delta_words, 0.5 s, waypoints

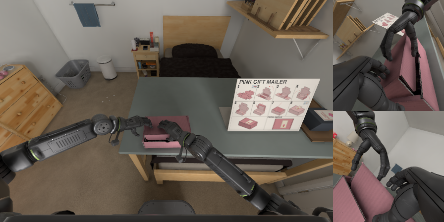R -14 533 310, -46 81 37, -53 -58 61, 59, tips 12 3 104, 18 75 105, 3 75 105, -11 75 103, -23 76 91. L -110 533 319, 31 95 10, -82 32 -47, 63, tips 12 -2 105, 18 -79 105, 3 -76 105, -11 -77 103, -23 -77 91. Base. Head 0 50. Camera 1441, 0 77 64, 100 0 0

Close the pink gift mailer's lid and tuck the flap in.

R right 34 up 29 near 18 tipaway 0 close 3t498504501i500500500m500500500r500500500l500501500 L down 11 near 3 tipnear 1 tipleft 2 close 1t500500500i500503500m500500499r500500500l500498499
